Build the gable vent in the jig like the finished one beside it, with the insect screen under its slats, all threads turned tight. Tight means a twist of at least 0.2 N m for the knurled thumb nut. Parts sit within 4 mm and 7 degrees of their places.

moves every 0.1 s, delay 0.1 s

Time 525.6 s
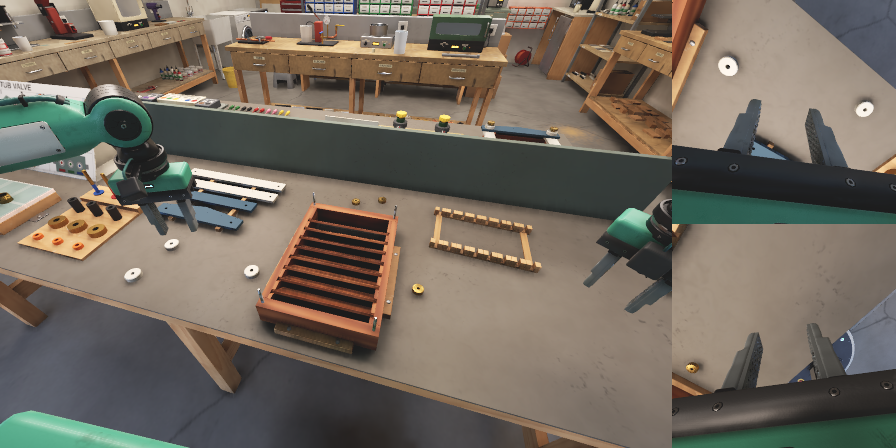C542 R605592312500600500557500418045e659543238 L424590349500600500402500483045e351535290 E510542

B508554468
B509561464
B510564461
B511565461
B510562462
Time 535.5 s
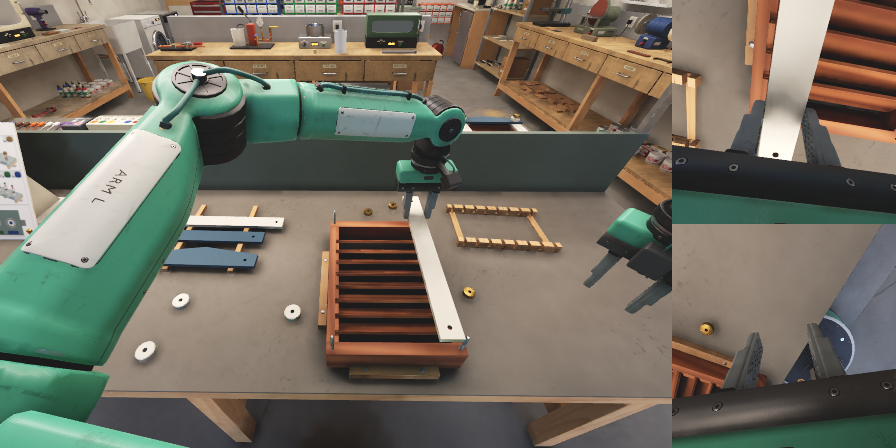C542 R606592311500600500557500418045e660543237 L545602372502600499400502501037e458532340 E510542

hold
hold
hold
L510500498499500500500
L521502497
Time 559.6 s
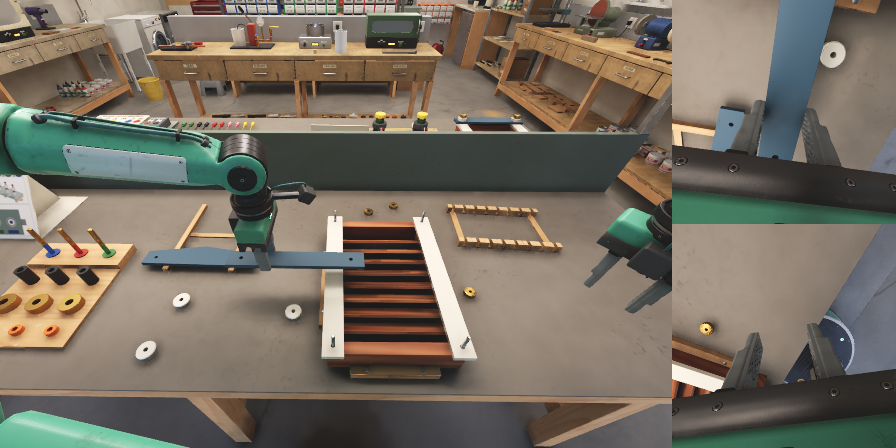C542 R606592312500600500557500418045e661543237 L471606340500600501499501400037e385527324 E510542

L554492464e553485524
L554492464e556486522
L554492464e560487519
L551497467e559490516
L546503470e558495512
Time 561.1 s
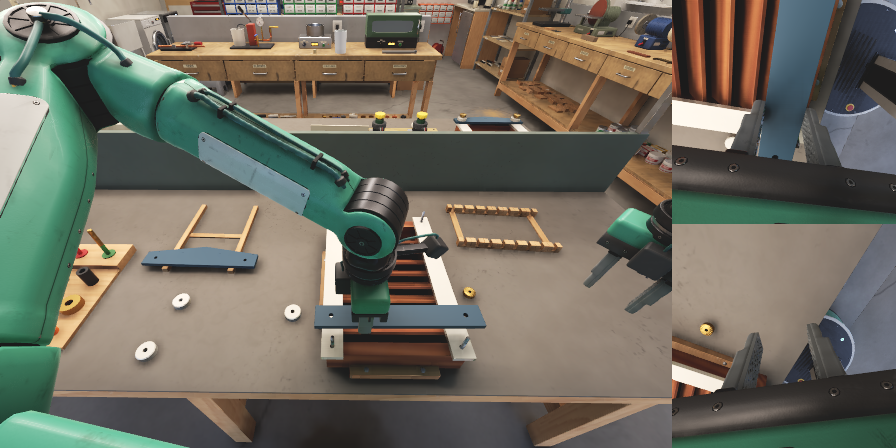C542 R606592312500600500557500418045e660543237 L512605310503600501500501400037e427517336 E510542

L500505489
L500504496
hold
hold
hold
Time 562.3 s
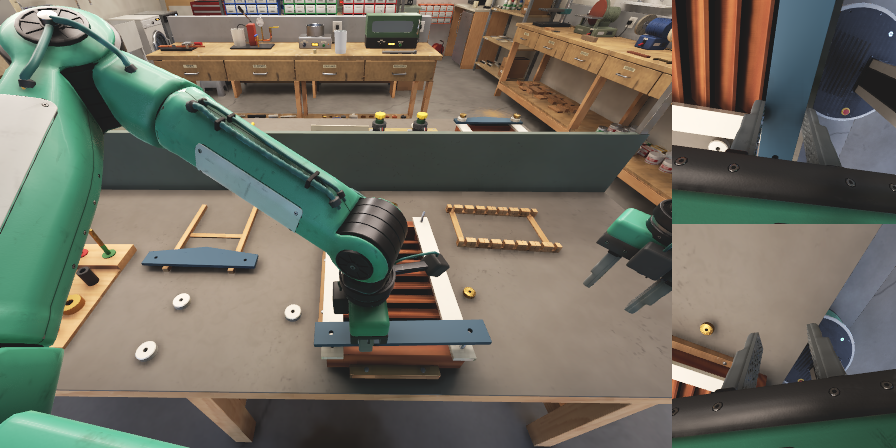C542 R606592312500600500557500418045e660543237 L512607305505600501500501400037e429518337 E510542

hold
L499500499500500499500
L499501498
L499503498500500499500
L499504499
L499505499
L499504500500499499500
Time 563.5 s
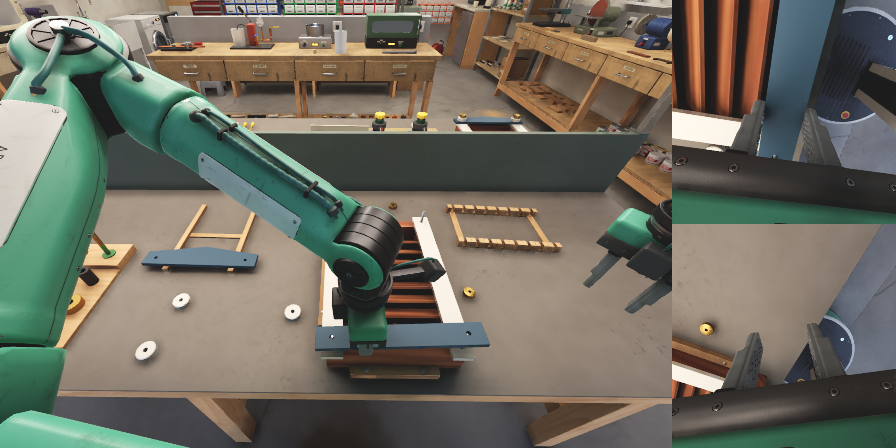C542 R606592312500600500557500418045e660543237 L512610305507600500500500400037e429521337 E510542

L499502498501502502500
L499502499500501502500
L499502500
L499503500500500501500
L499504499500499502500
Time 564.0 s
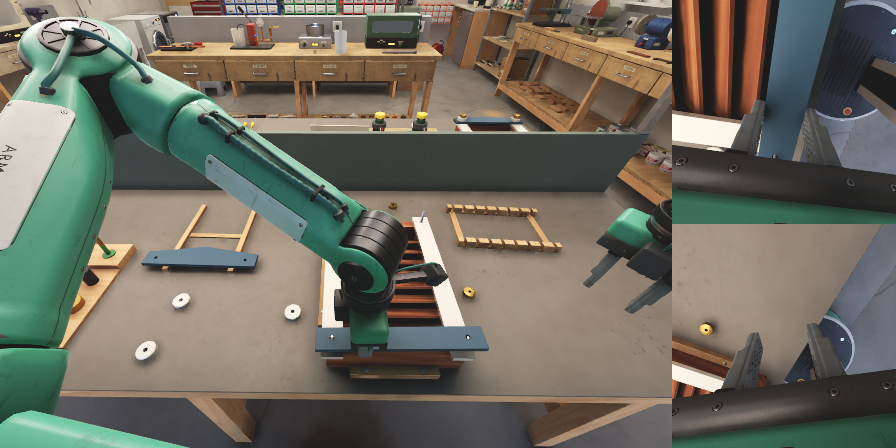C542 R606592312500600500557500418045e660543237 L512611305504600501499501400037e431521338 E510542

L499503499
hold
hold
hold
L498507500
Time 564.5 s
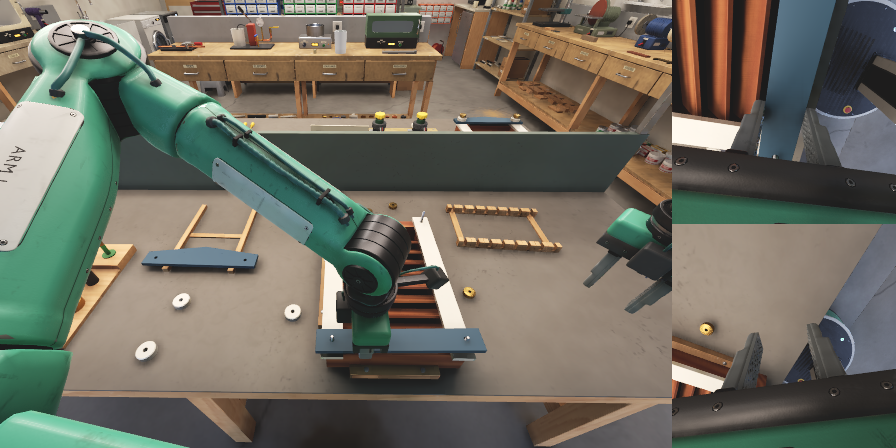C542 R606592312500600500557500418045e660543237 L512613305502600500499500400037e432521338 E510542

L499513500500500500514
L499510499
L499503499
hold
L499496499
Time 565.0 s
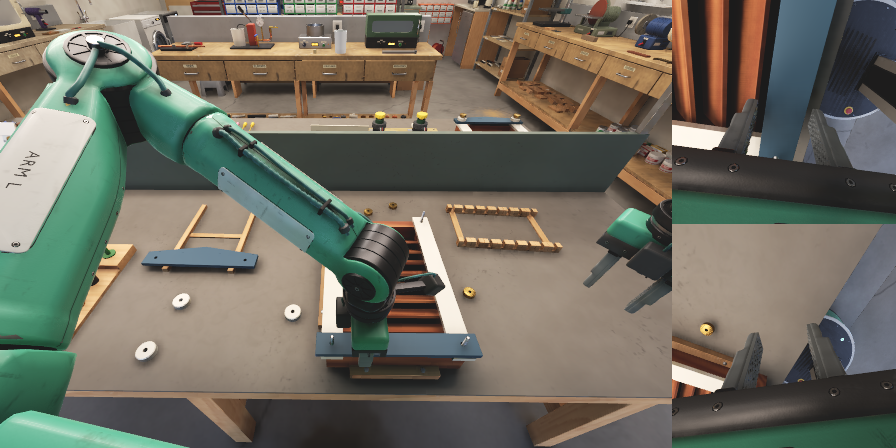C542 R606592312500600500557500418045e660543237 L512617305502600500499500400051e433524339 E510542

L499482499e496488495
L497467500
L486463505
L472469512500500500504
L456482520
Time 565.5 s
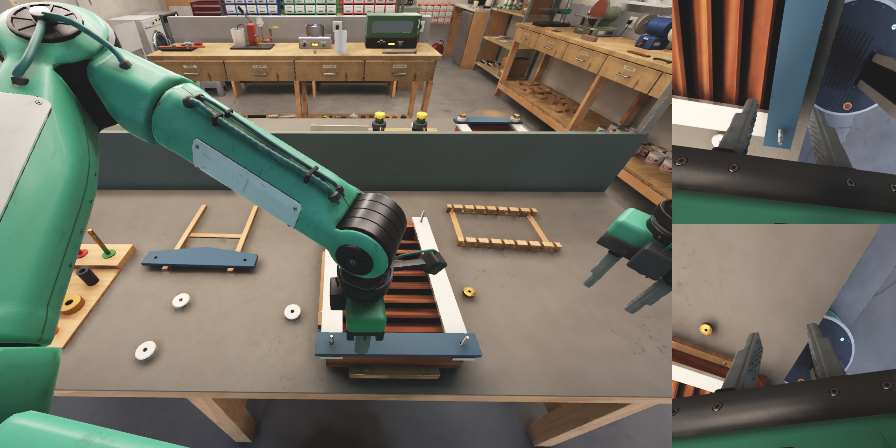C542 R606592312500600500557500418045e660543237 L508604307502600501499501400051e427518336 E510542

L446493525500501500500e434506484
L441499527e431511479
L441500527500501500504e432514474
L441500527
L441500528
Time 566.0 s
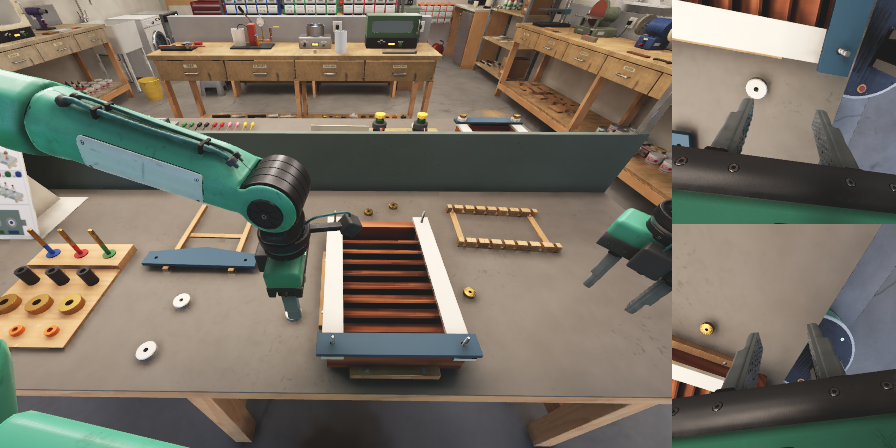C542 R606592312500600500557500418045e660543237 L481602320503600500498500400059e394521326 E510542

L441500528
L441500529500500501504e452520462
L441500529e457519461
L442499528501501501500e464521463
L441499529e468521464
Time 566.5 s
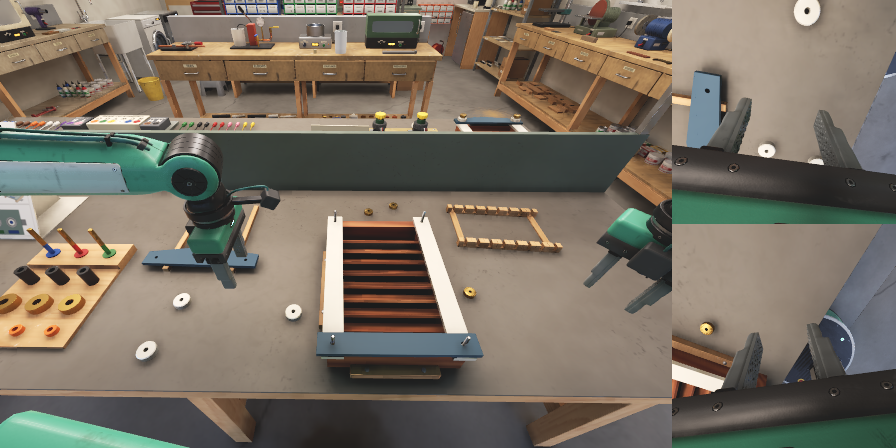C542 R606592312500600500557500418045e661543237 L450602335502600500498500400063e365532306 E510542

L441500529e474519467
L441500529e479519471
L441500530501501501503e484516475
L441500529
L441500529
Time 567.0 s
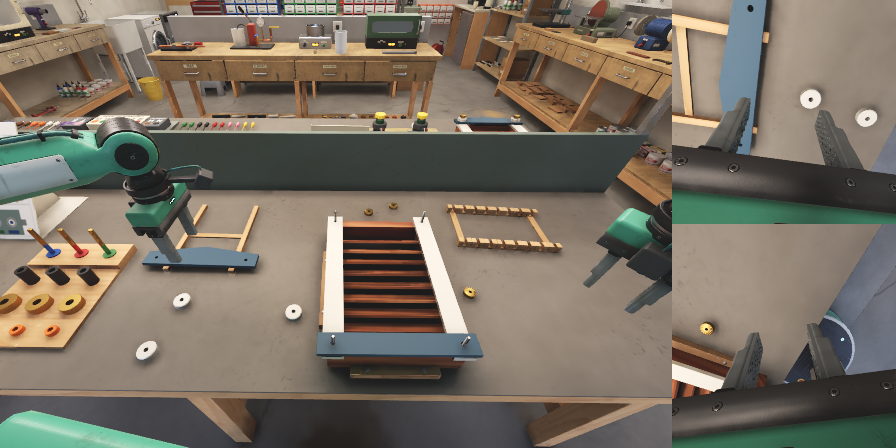C542 R606592312500600500557500418045e661543237 L420602350502600500497500400066e351543289 E510542

L441499530
L445499528500500502500
L465499517
L487499507
hold
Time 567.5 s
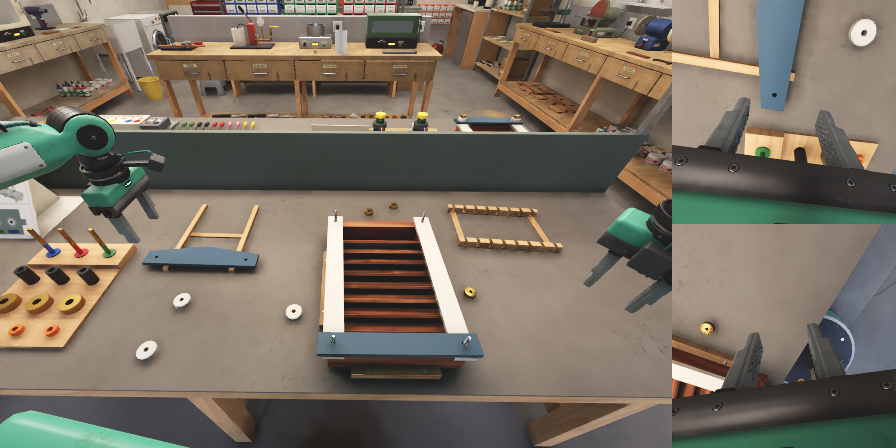C542 R606592312500600500557500418045e661543237 L395602361501600499496499400066e347548282 E510542

hold
hold
hold
L501499499
L502499499
hold
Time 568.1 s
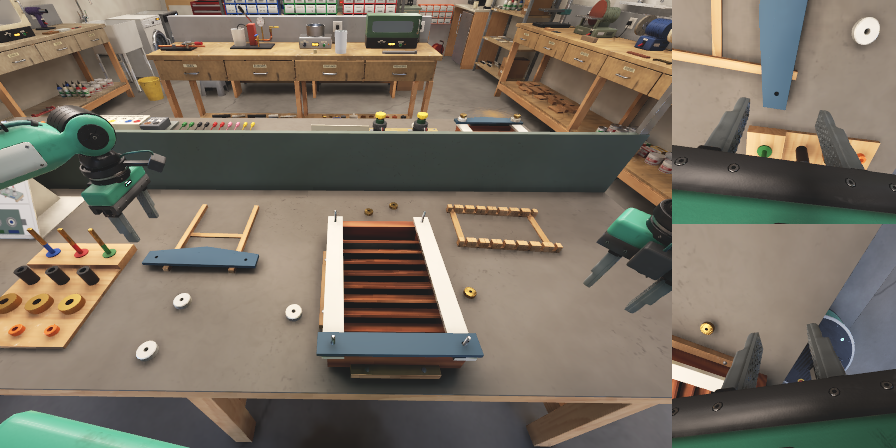C542 R606592312500600500557500418045e661543237 L395602362500600500497500400066e347548282 E510542

hold
hold
L510523504e505496511
L519547508e509496520
L519557508500499500500e510499522
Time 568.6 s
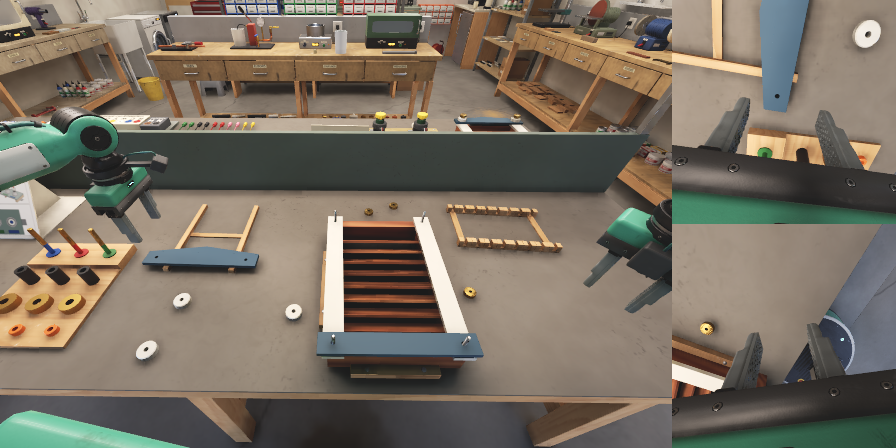C542 R606592312500600500557500418045e661543237 L397605363500600500497500400066e348547284 E510542

L513552505e508506518
L506539502e505511512
L502525500
L500511499
L500503499
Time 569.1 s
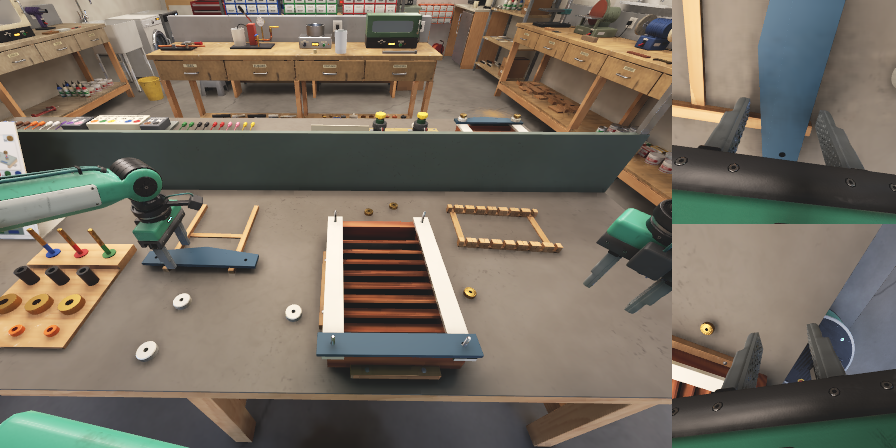C542 R606592312500600500557500418045e661543237 L403630365500600500497500400066e352550292 E510542

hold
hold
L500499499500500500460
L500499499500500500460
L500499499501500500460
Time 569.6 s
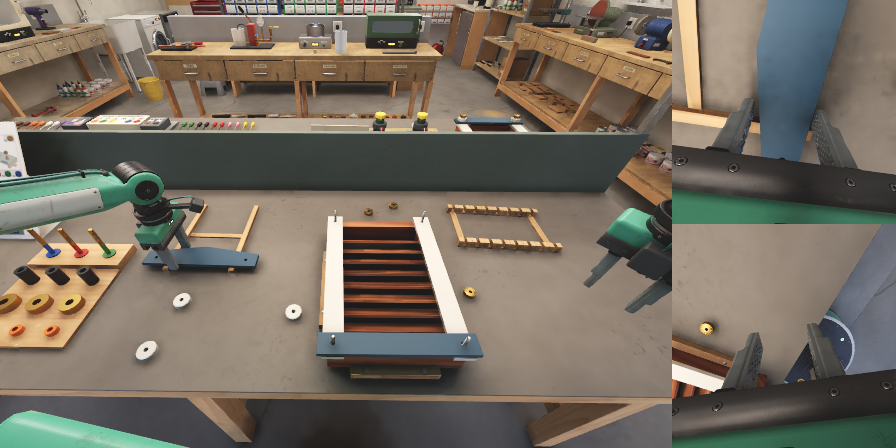C542 R606592312500600500557500418045e661543237 L403630365500600500497500400051e351550292 E510542

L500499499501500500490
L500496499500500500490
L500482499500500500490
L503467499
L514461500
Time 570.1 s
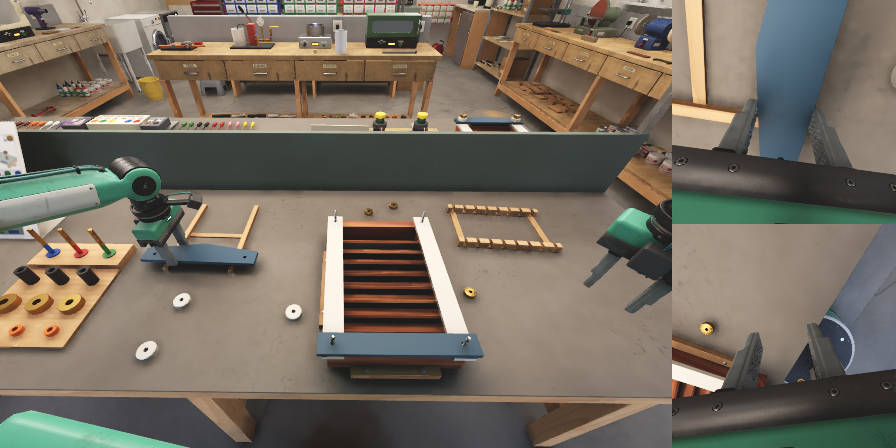C542 R606592312500600500557500418045e661543237 L403626365500600501497501400051e351550291 E510542

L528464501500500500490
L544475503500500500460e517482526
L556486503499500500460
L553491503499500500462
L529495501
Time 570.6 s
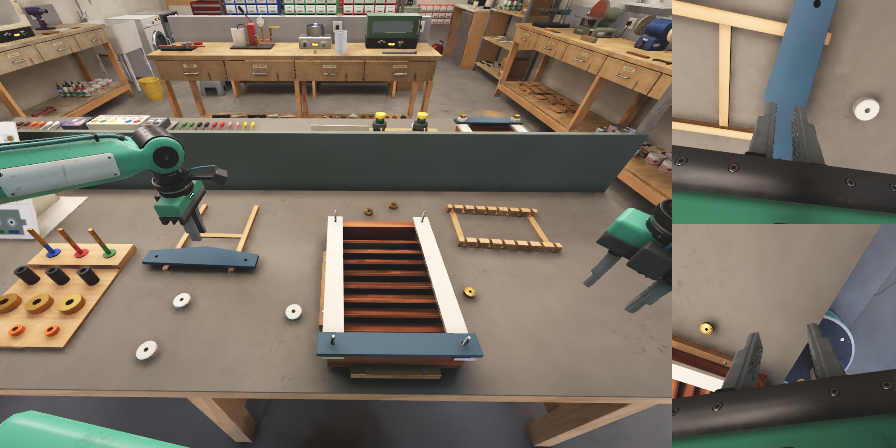C542 R606592312500600500557500418045e661543237 L423612367500600500497500400006e357543300 E510542

hold
hold
L478493495500501500532
L459487493500501500540
L449484491500501500540
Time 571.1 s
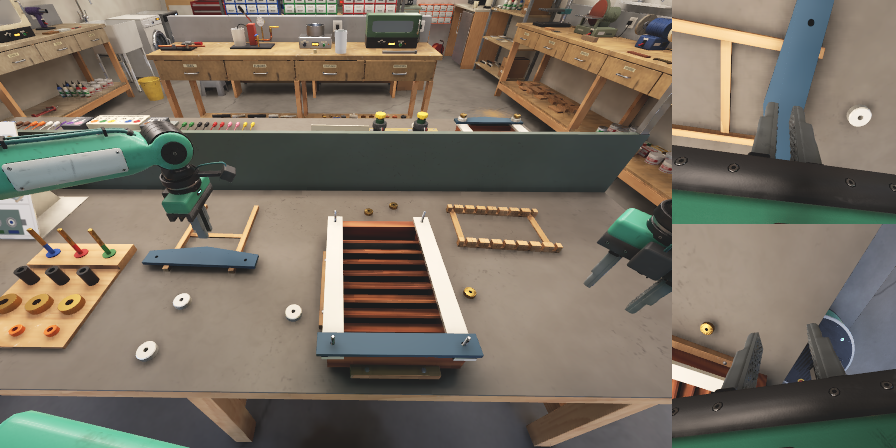C542 R606592312500600500557500418045e660543237 L422610366500600500497500400023e358542302 E510542

L448485491501501500531
L449485491
L453486492500501500500
L471490494
L489496497
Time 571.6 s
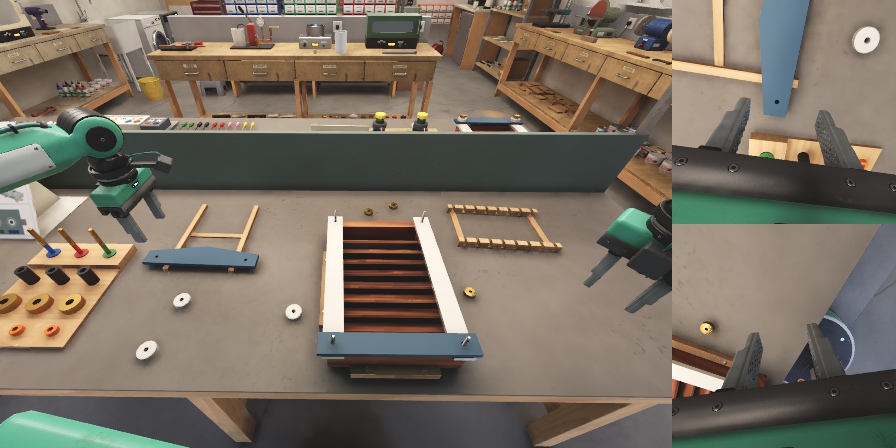C542 R606592312500600500557500418045e661543237 L396603362500600500495500400065e348549284 E510542

hold
hold
L510524504e505497511
L518548508500499500500e509497520
L518558508e510500522
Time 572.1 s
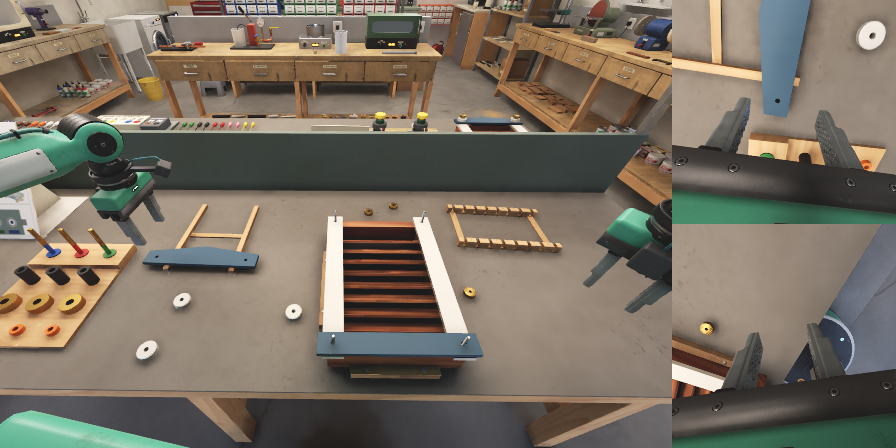C542 R606592312500600500557500418045e661543238 L398609364500600500495500400065e348549284 E510542

L513551505e509503519
L506538501
L502524499
L500511499
hold
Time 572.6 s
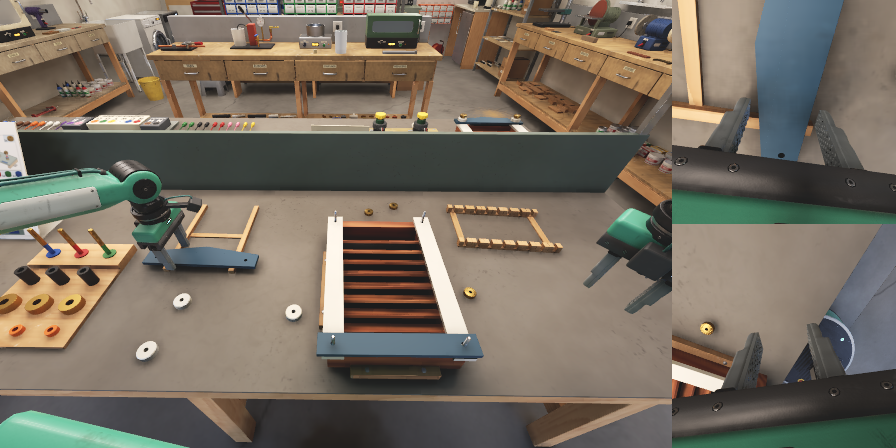C542 R606592312500600500557500418045e661543237 L402630365500600500496500400065e351550291 E510542

hold
L500499499
hold
hold
hold
L500499498
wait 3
L500499499500500501460
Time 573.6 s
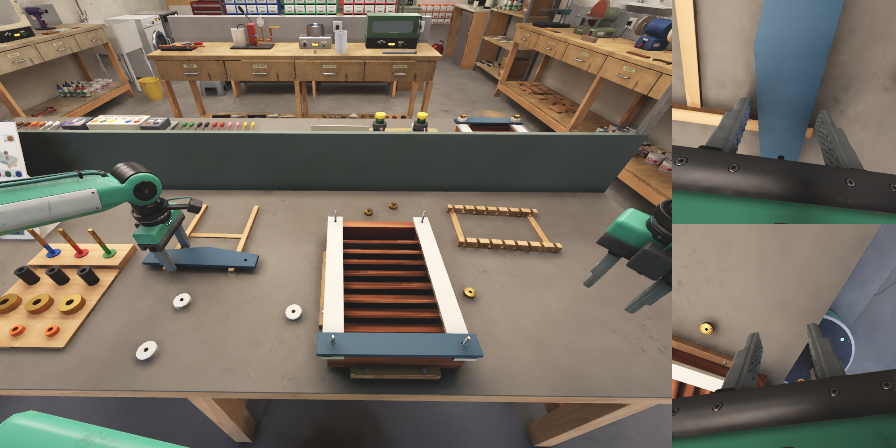C542 R606592312500600500557500418045e661543237 L402630365500600500496500400065e351551291 E510542

L500499499500500501460
L500499499500500500460
L500499499500500500490
L500499499500500500490
L500499499500500500490
hold
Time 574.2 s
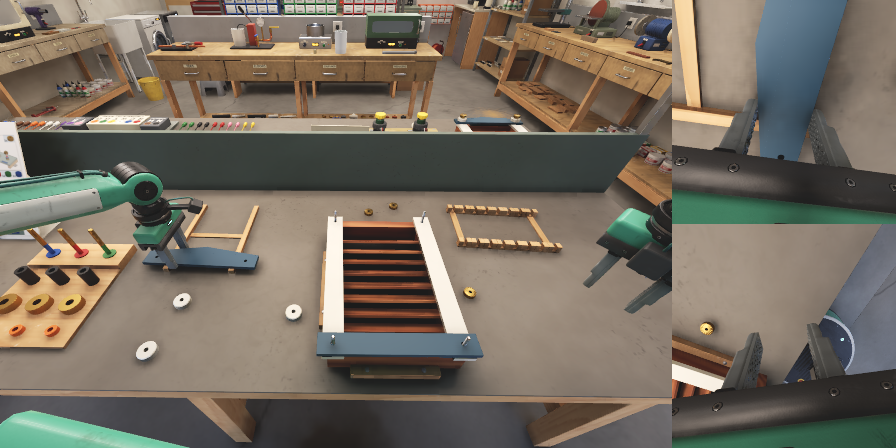C542 R606592312500600500557500418045e661543237 L402630365500600500496500400050e351551291 E510542

hold
L500490499
L500474499
L508463500
L521461501
L537469502500499500500e514485522
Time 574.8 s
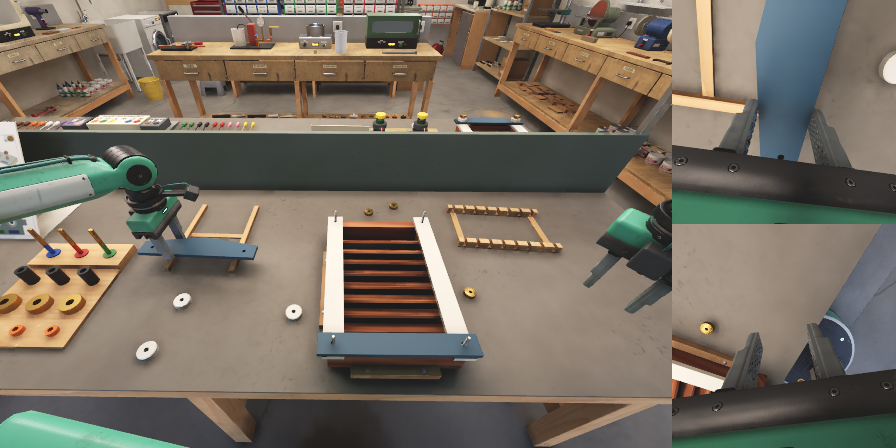C542 R606592312500600500557500418045e661543237 L404620366500600500496500400050e351549290 E510542

L551480503e521481531
L559489504
L563492504
L563491504500499499500
L562491503e537486538
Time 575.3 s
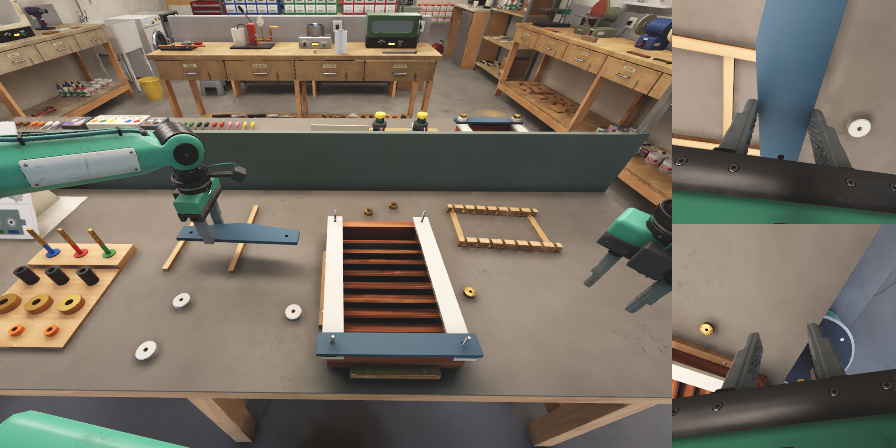C542 R606592312500600500557500418045e661543237 L432611368499600500497500400050e361541306 E510542

L562491504e541485537
L562491504e543487535
L562491504500499499500e546490533
L562490504e548491531
L562491504e550492528
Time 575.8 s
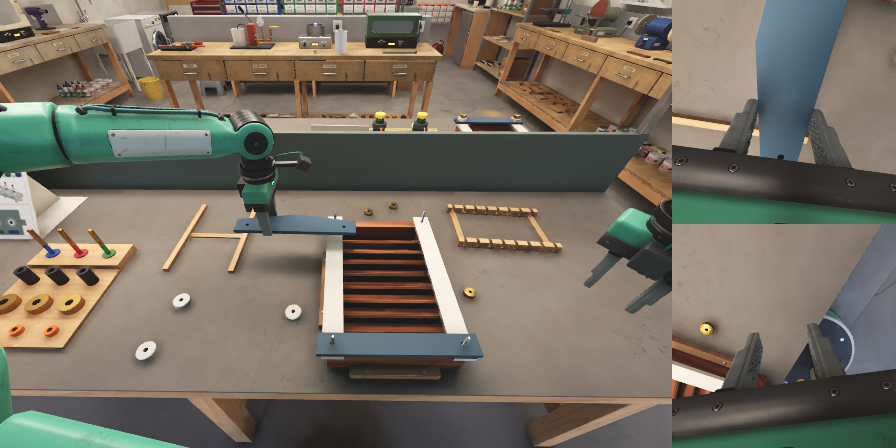C542 R606592312500600500557500418045e660543237 L468607371500600500499500400050e388533327 E510542

L562491504501500499500e551493525
L561491504501499499500e553495522
L560491505e553497519
R499499499 L558495504e554500517
L552502504e550505514
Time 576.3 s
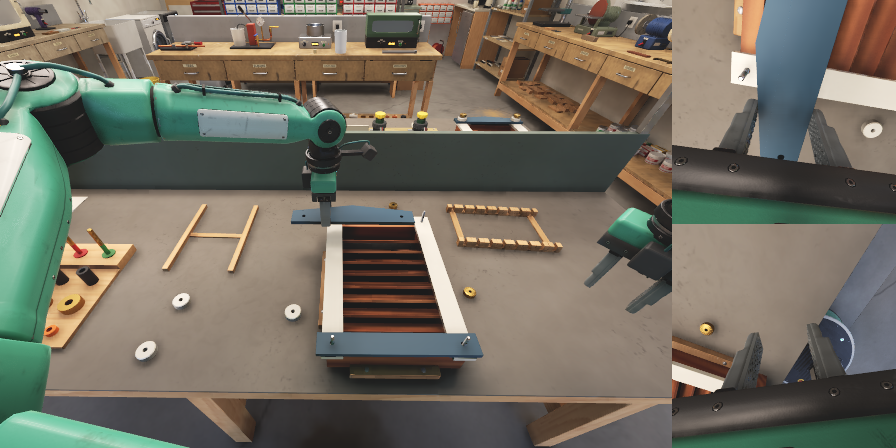C542 R606592311500600500557500418045e660543237 L497603373501600500500500400050e410530337 E510542

L538505502e537506509
L517503501e518504504
hold
hold
hold
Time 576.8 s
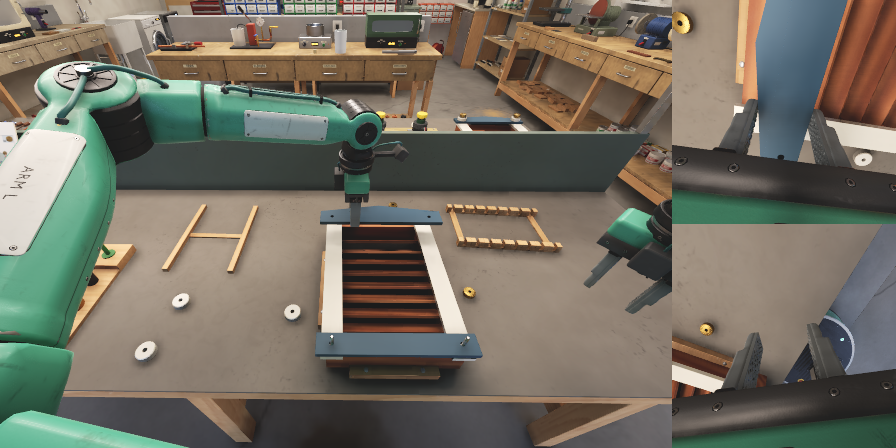C542 R606592311500600500557500418045e660543237 L510605374501600500500500400050e425532340 E510542

hold
hold
hold
L498499499
hold
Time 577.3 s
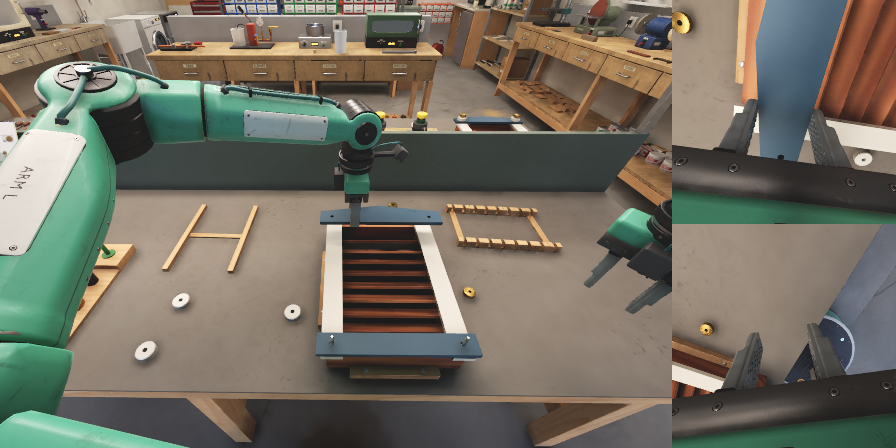C542 R606592311500600500557500418045e660543237 L510605374501600500500500400050e424532340 E510542

hold
hold
L501499514500499498500
L503499528500499497500
L504502531500500497500
L503504523501500497500
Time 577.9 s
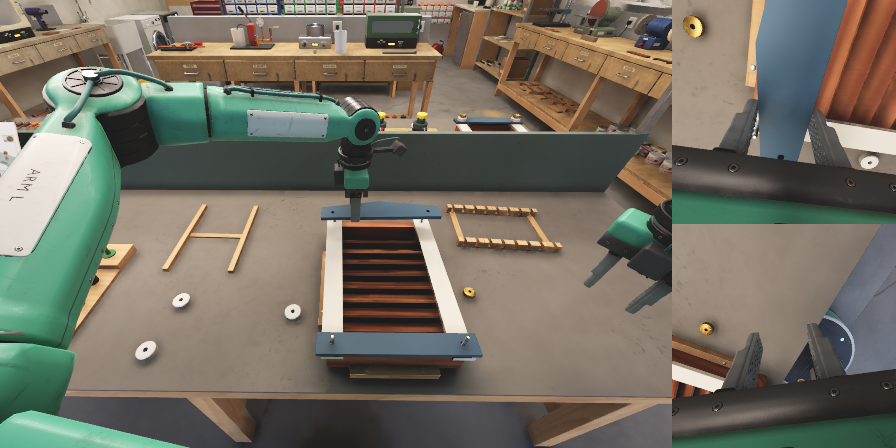C542 R606592312500600500557500418045e660543237 L511605380503600500500500400050e426534341 E510542

L501504512e506505502
L499502503
hold
hold
hold
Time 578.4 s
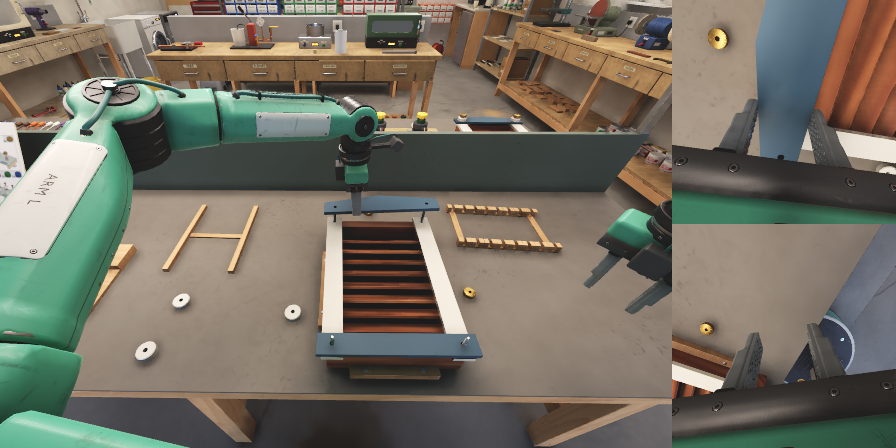C542 R606592311500600500557500418045e660543237 L512607386506600500500500400050e428536342 E510542

hold
hold
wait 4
L499501499500500499500
L499502499
L499504499
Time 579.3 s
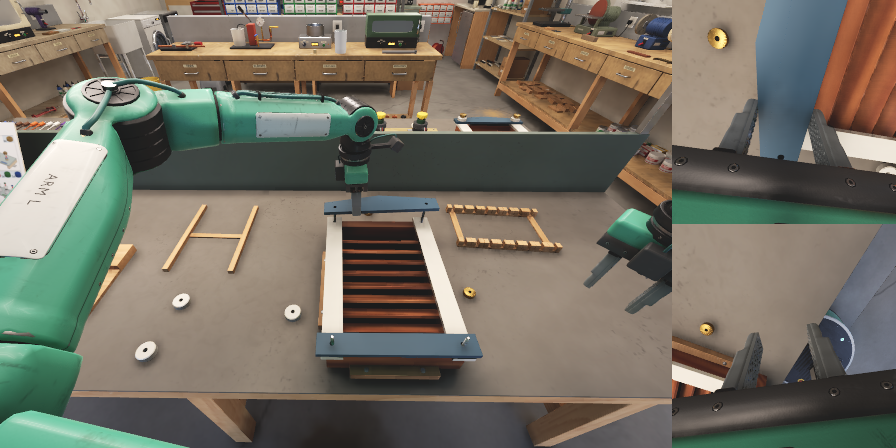C542 R606592311500600500557500418045e660543237 L512607386506600500501500400050e428536342 E510542

L499504499
L499504499500499499500
L499503499
L499502499500500500500
L499501499500501501500
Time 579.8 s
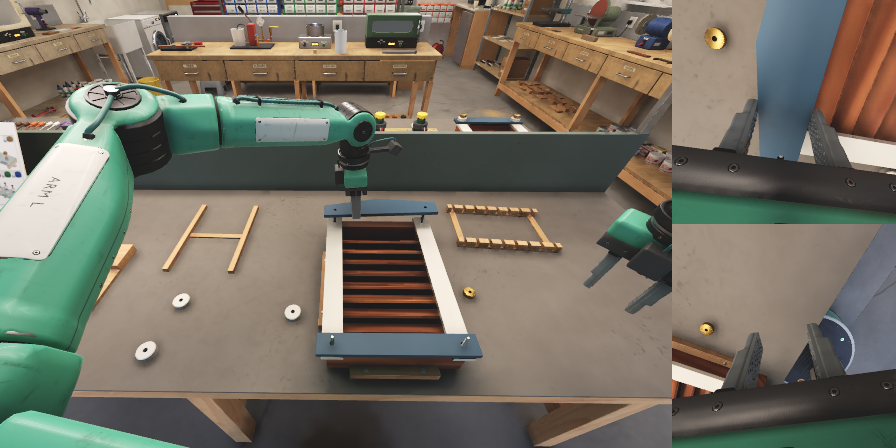C542 R606592311500600500557500418045e660543237 L512610386507600500501500400050e428538342 E510542

L499501499
L499501499500501500500
L499501498500501500500
L499501499500501501500
L499502499
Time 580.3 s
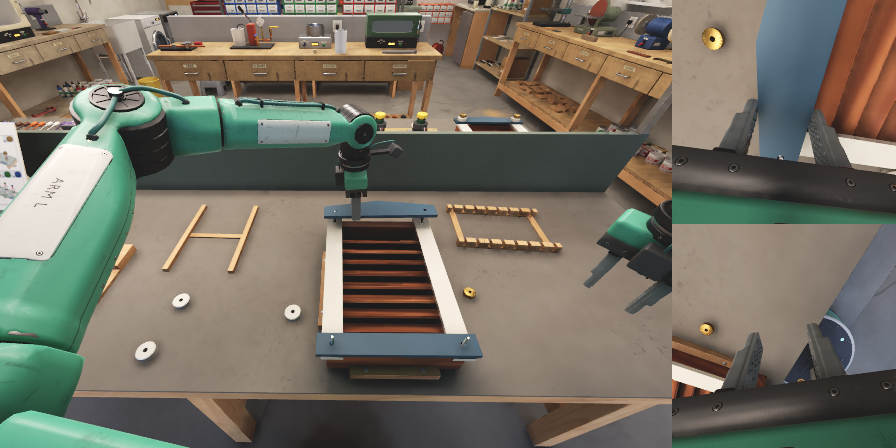C542 R606592311500600500557500418045e660543237 L512611386506600500500500400050e428538342 E510542

L499503499500501502500
L499505499500500502500
L499503499500501502500
hold
hold
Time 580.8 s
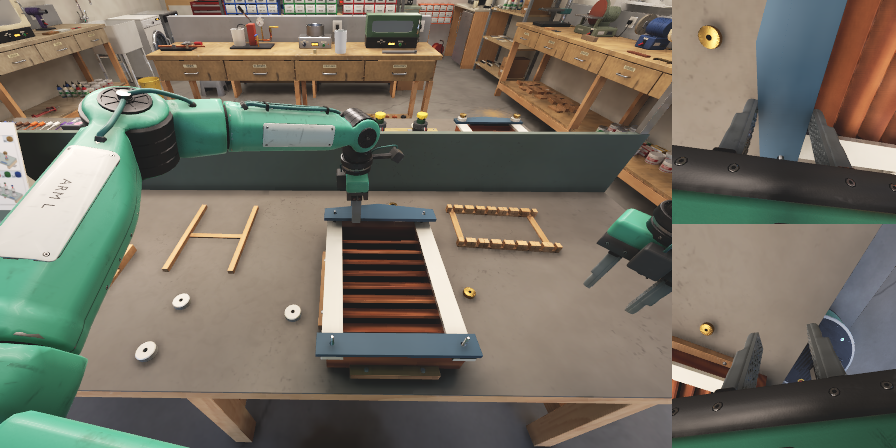C542 R606592311500600500557500418045e660543237 L512613386502600500500500400050e430539343 E510542

L499506499
L499512499501500500515
L499511499
hold
hold
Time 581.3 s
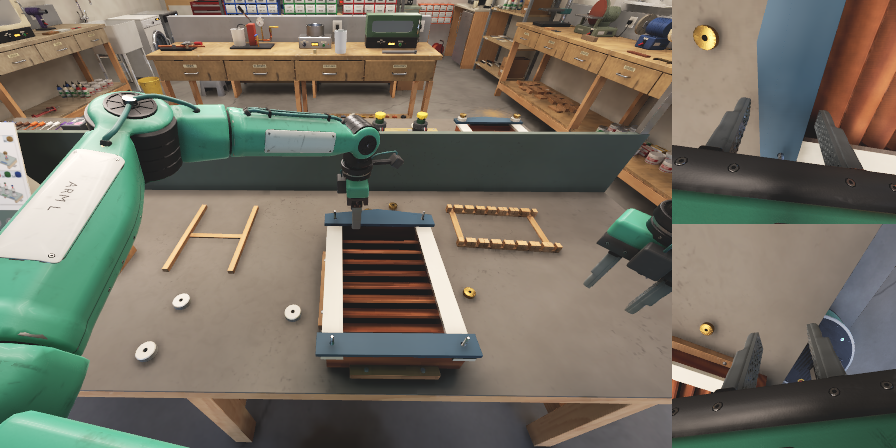C542 R606592311500600500557500418045e660543237 L512617386502600500501500400065e431541343 E510542

R495499499500499500500
R474503502500492500500
R450506506500485500503 L499496499
R436508507500481499500e484483553 L498483500e503490499
R435508507500481500503e479482556 L496468499500500500497e499483496
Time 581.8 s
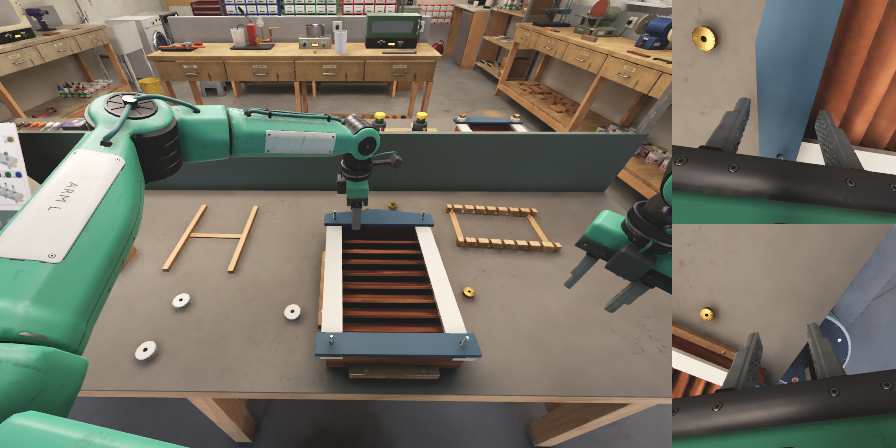C542 R596594313500600500566500425046e658541245 L512616386502600501500501400065e430541343 E510542

R436508506500481500500e475484557 L486461493e487480494
R437508506500481500500e470488558 L472466488e472482493
R436508506501480500500e466490558 L455477483499500500500e457487489
R435508507501480501500e461492557 L444488480499500500494e448493486
R435508506500481501500e457495555 L439494477e442496482
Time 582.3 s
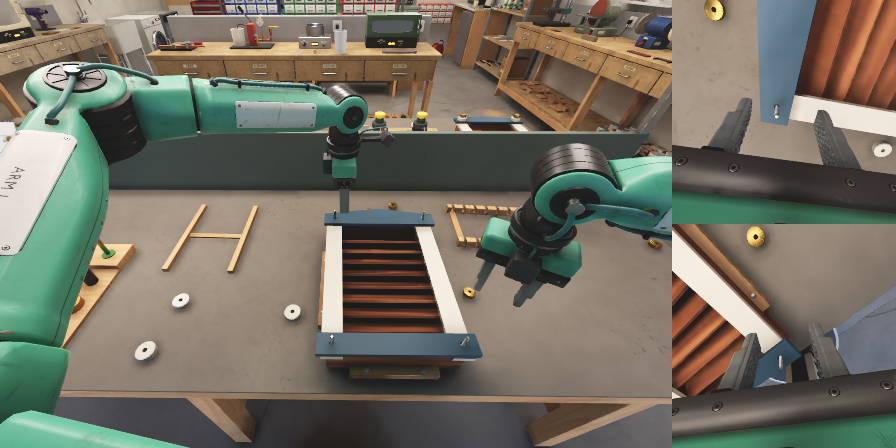C542 R563598316501600500588499452049e644532274 L502601383502600501500501400062e419531339 E510542

R437508506500481500503e453498552 L439494477499500500497e444498479
R438509506500481500500e450501549 L440494477e445500475
R438509506500481501504e447503545 L439494477499500501496e446503472
R438508506500481501500e446504540 L440494477e448505469
R438508506500481500500e443506536 L440494477500500501497e450507466
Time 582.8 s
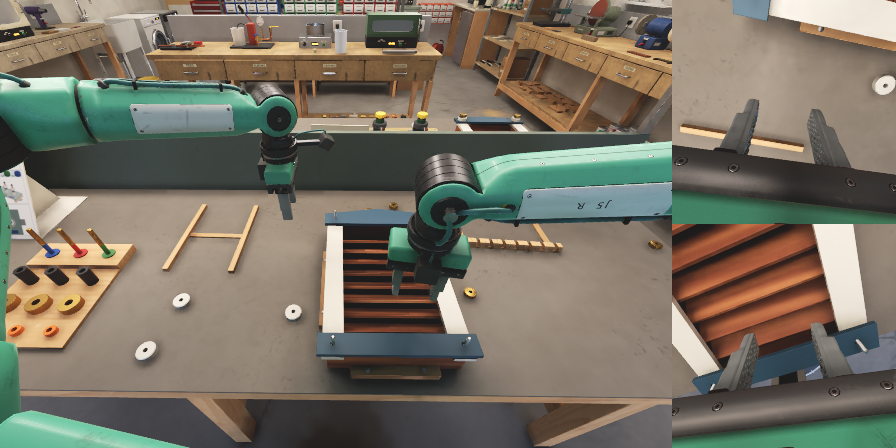C542 R531603320501600500599499485053e620531301 L471597371502600500500500400049e389530326 E510542

R438508506501481500500e441508532 L440494476e451509462
R439508506501481501500e442510527 L440494477e454511459
R439509506500481501500e442511523 L441494477e457514457
R440509506500481500500 L441494477e461518456
R440508506501481500500 L441493477e464521454
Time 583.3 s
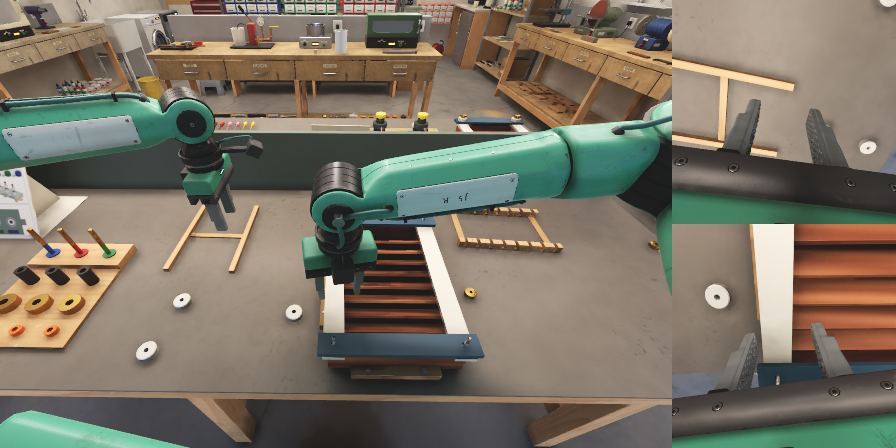C542 R499608324500600499598500519053e589534317 L440595360501600501500501400046e363535305 E510542

R444507505501482501500 L441493477e468521452
R465504503500489501500 L442493478
R488501501 L446494479
L466495486
L488497494
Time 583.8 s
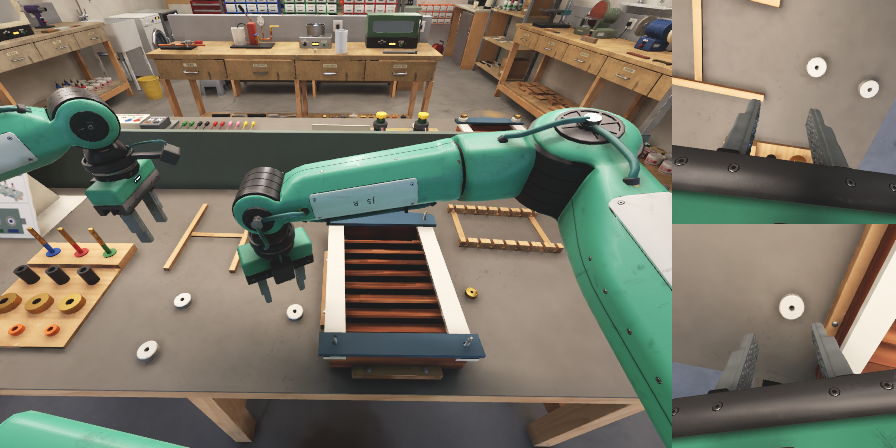C542 R477611326500600499591500542053e568539321 L409592348501600500500500400046e347547280 E510542

R503500500501500500500
hold
hold
hold
hold
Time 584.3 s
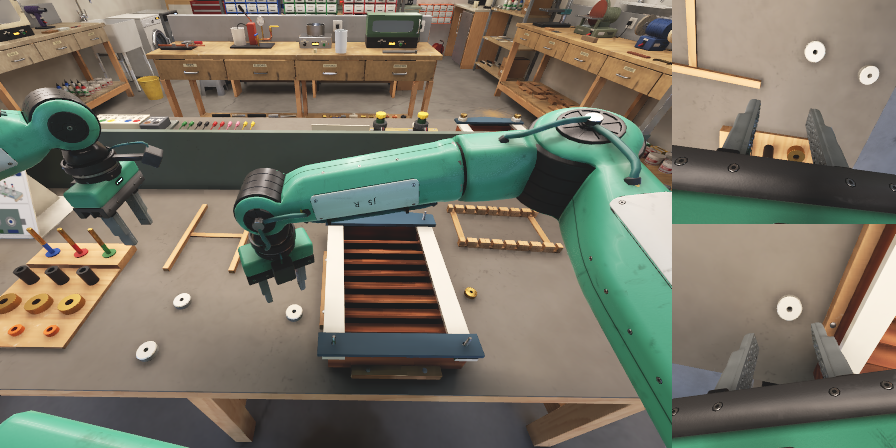C542 R477611326500600500591500542053e568538321 L405591347501600500500500400046e346549277 E510542

L502498499
L504498499
hold
hold
hold
